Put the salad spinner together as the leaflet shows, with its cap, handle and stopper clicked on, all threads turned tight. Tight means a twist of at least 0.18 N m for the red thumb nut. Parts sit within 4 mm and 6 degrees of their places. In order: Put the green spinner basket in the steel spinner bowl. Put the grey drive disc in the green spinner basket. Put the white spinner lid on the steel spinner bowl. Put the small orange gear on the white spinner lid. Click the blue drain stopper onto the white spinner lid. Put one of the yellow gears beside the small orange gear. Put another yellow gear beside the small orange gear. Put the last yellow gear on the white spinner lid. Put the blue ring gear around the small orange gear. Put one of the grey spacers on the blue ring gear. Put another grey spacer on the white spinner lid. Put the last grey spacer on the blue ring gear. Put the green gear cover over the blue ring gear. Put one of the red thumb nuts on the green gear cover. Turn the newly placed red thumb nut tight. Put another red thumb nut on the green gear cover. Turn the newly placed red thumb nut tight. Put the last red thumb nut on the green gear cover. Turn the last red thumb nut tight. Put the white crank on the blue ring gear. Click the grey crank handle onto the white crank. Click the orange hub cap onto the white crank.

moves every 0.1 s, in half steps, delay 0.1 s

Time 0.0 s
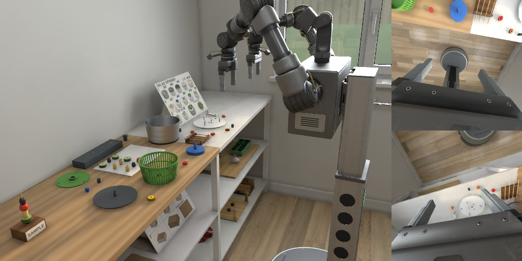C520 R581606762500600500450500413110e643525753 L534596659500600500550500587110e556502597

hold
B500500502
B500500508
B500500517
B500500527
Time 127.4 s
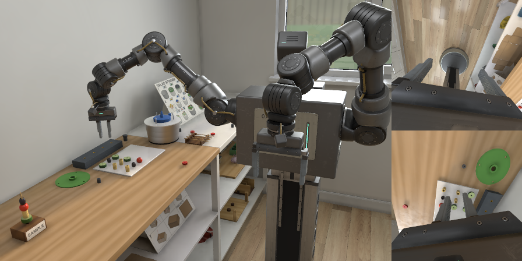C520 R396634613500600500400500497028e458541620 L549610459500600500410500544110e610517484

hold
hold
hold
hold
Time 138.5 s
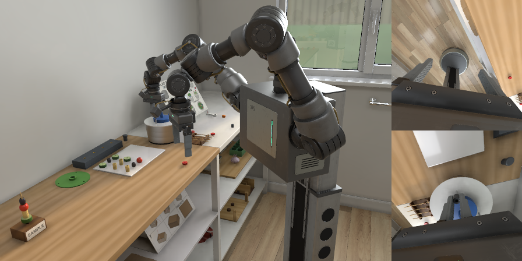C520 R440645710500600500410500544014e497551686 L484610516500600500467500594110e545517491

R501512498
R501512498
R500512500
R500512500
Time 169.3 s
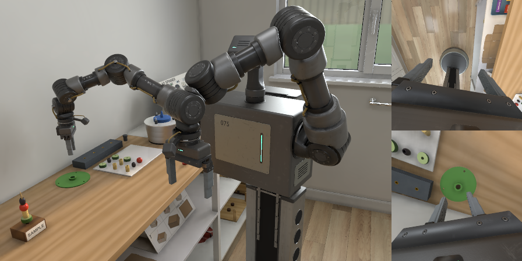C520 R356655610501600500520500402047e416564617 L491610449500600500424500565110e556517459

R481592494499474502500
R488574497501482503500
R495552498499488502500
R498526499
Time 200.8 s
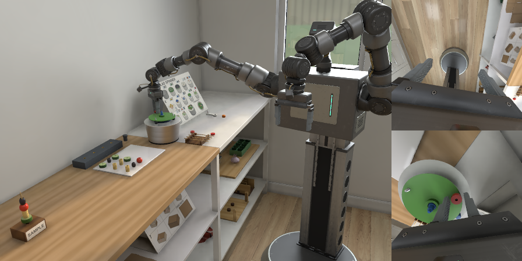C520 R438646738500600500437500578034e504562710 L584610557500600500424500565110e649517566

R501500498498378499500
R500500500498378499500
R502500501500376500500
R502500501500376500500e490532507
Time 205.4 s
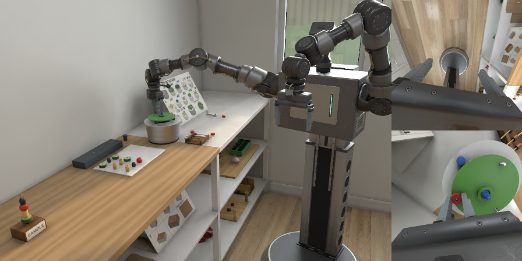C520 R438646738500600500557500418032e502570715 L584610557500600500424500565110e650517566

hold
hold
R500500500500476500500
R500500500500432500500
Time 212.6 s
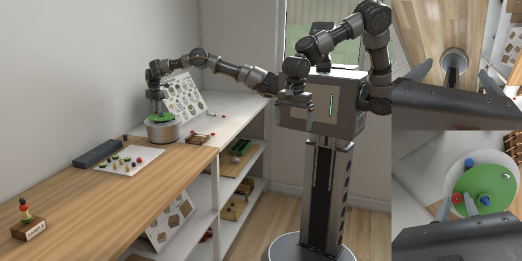C520 R438647738500600500576500435033e503569715 L584610557500600500424500565110e650517566

R500500500500454500500
R500500500500410500500
R502498501500386500500
R503498499500378500500
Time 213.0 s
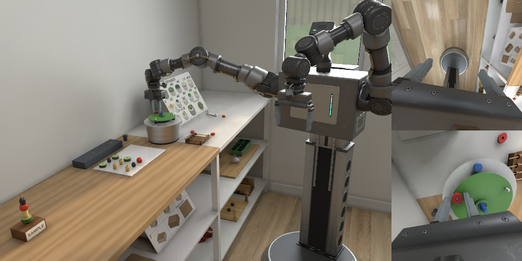C520 R438647738500600500598500478033e504567715 L584610557500600500424500565110e650517566

R501498498500378500500
R500498500500378500500
R500498500500378500500
R502500501500378500500
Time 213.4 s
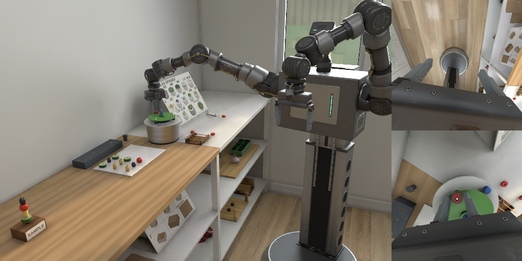C520 R438647738500600500583500556033e505563714 L584610557500600500424500565110e650517566

R500500500499378502500
R500500500499380502500
R500500500500378500500
R500498500500378500500
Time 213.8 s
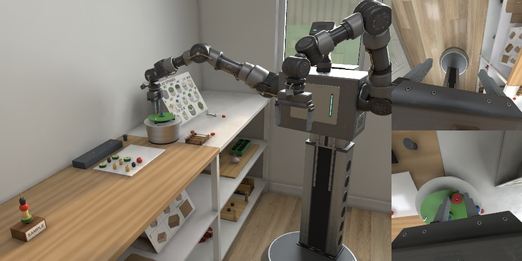C520 R438647738500600500515500599033e505561713 L584610557500600500424500565110e650517566

R500498500500378500500
R500498500499378502500
R502500501500378500500
R500500500500378500500
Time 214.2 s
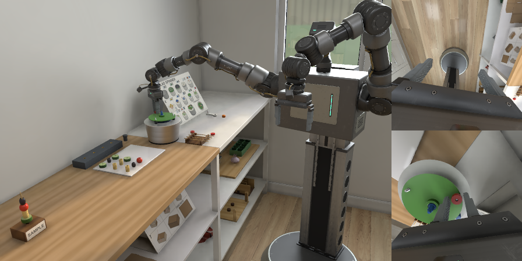C520 R438646738500600500437500578033e504562711 L584610557500600500424500565110e650517566

R500500500500380500500
R501500498498380499500
R502500501498378499500
R502500501500378500500
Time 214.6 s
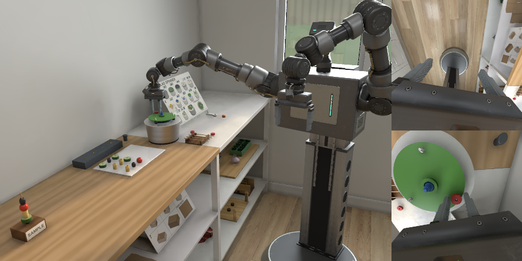C520 R438646738500600500400500507033e503565710 L584610557500600500424500565110e650517566

R500500500500378500500
R499498497500378500500
R501500498498378499500
R502500501498380499500
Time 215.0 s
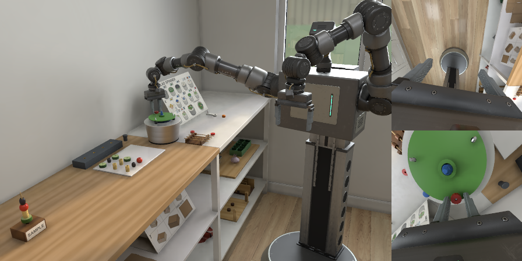C520 R438646737500600500427500432033e501570711 L584610557500600500424500565110e650517566

R502500501500380500500
R502500501500378500500
R501500498500378500500
R502500501500386500500
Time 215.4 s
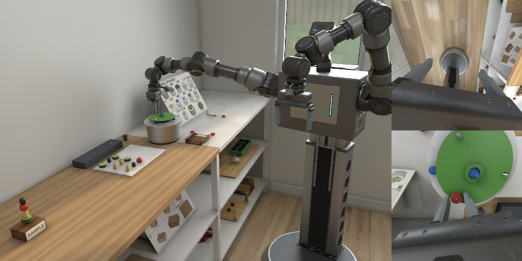C520 R438647738500600500500500400033e501578717 L584610557500600500424500565110e650517566

R500500500500424500500
R502500501500468500500
hold
hold
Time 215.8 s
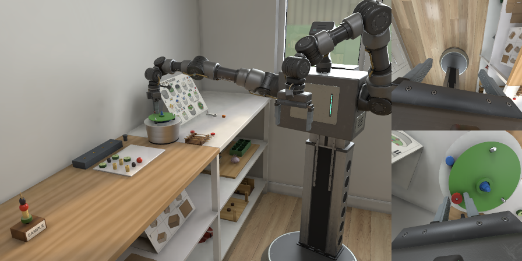C520 R438647738500600500534500406033e501582719 L584610557500600500424500565110e650517566

hold
R500500500500500500467
hold
hold
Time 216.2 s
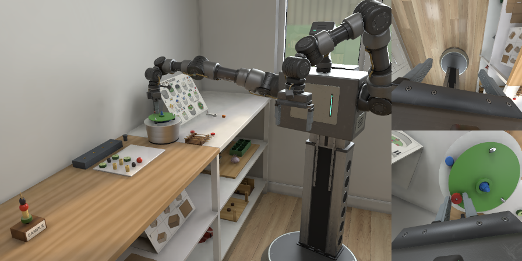C520 R438647738500600500534500406024e501582719 L584610557500600500424500565110e650517566

hold
R500500500498524499500
R500500500500568500500
R501500498500604500500
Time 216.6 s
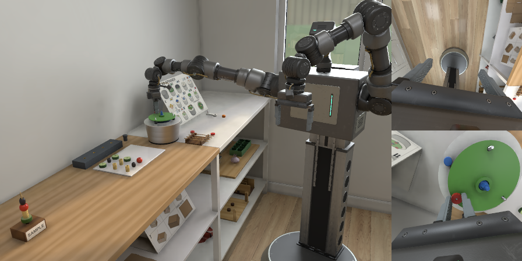C520 R438647738500600500516500401024e501580718 L584610557500600500424500565110e650517566

R501500498500618500500
R501500498500618500500
R500500500500620500500
R498500499500620500500
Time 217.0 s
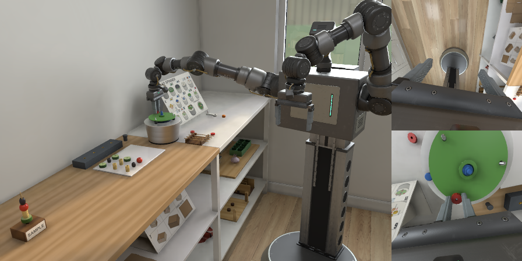C520 R438647738500600500440500420024e501573713 L584610557500600500424500565110e649517566

R498500499500620500500
R499500497500620500500
R501500498500620500500
R501500498500618500500
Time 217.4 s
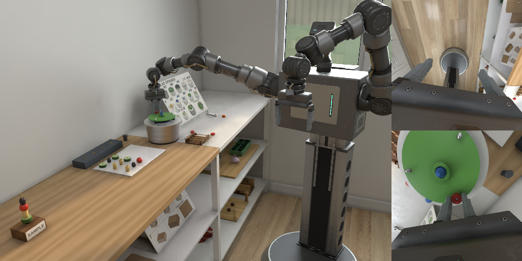C520 R438647738500600500401500487024e502567711 L584610557500600500424500565110e650517566

R501500498500620500500
R498500499500620500500
R498500499500620500500
R498500499500620500500
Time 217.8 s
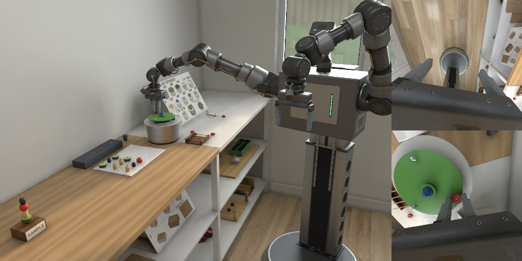C520 R438647738500600500423500563024e504563711 L584610557500600500424500565110e650517566

R501500498500618500500
R501500498500620500500
R500500500500618500500
R500500500500620500500
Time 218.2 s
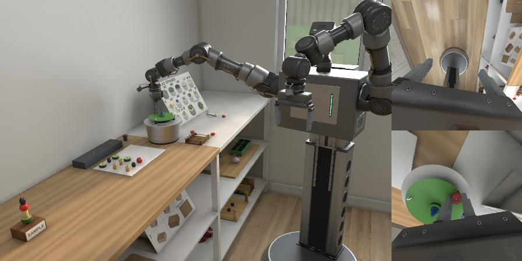C520 R438647738500600500492500600024e505561712 L584610557500600500424500565110e650517566

R500500500500618500500
R498500499500620500500
R498500499500620500500
R500500500500620500500
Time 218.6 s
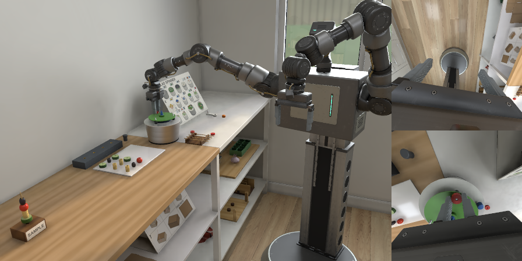C520 R438647738500600500566500575024e505562714 L584610557500600500424500565110e650517566

R500500500500620500500
R500500500500620500500
R500500500500620500500
R500500500500620500500
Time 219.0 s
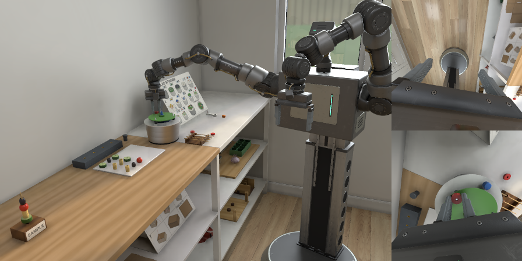C520 R438647738500600500600500504024e505565715 L584610557500600500424500565110e650517566

R501500498500620500500
R501500498501596498510
R501500498500552500500
hold
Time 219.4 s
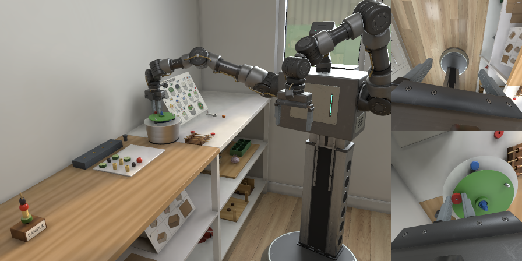C520 R438647738500600500583500444033e503569715 L584610557500600500424500565110e650517566

R500498500500502500500
R502498501501476498500
R500498500500430500500
R500500500500394500500
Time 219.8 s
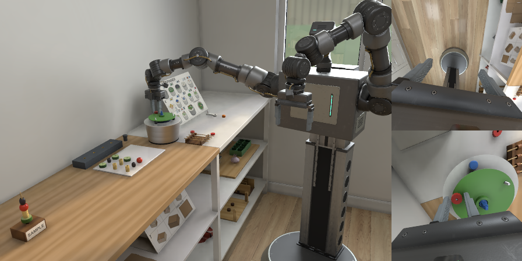C520 R438647738500600500591500459034e503568715 L584610557500600500424500565110e650517566

R502500501500378500500
R502500501500378500500
R501498498500376500500
R500498500500376500500
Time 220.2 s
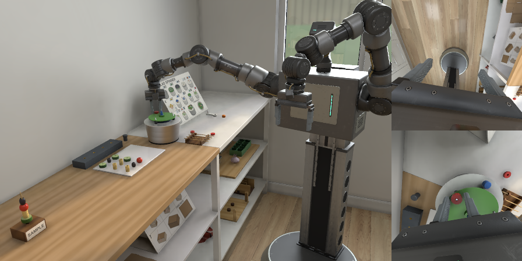C520 R438647738500600500592500540034e505564714 L584610557500600500424500565110e650517566

R500498500500378500500
R500500500500378500500
R501500498500378500500
R502500501498378499500
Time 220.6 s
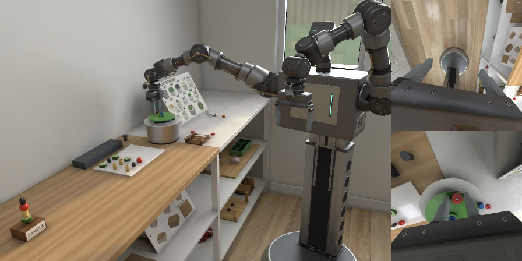C520 R438647738500600500534500594034e505562713 L584610557500600500424500565110e650517566

R500498500498378499500
R500498500499378502500
R500500500499378502500
R500500500500378500500
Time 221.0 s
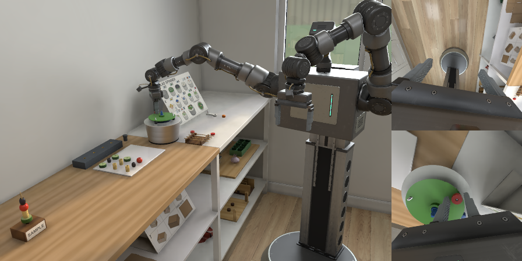C520 R438647738500600500453500588034e505561711 L584610557500600500424500565110e650517566

R500500500500378500500
R500500500500378500500
R502500501498378499500
R502500501500378500500
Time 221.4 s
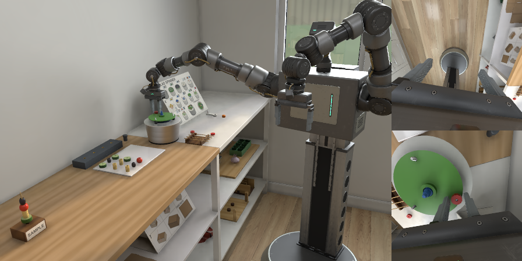C520 R438647738500600500403500526034e503564710 L584610557500600500424500565110e650517566

R503500499500378500500
R501498498500378500500
R501498498498378499500
R500500500498378499500
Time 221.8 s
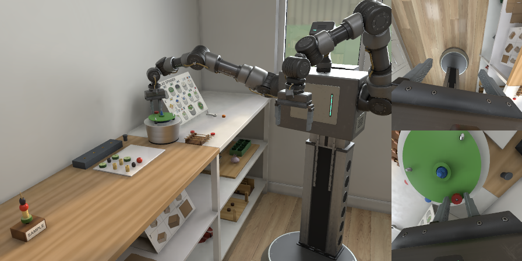C520 R438647738500600500415500447034e502568711 L584610557500600500424500565110e650517566

R500502500498378499500e495546526
R500500500500378500500
R502500501500378500500
R501500498500378500500
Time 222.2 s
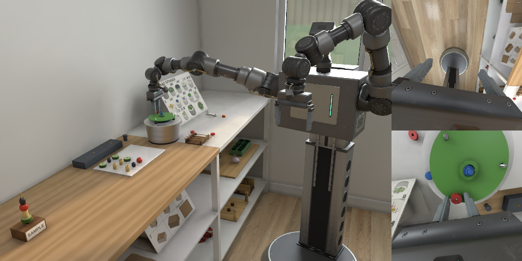C520 R438647738500600500482500402034e501577715 L584610557500600500424500565110e650517566

R503500499500378500500
R502500501500402500500
R502500501500446500500
hold
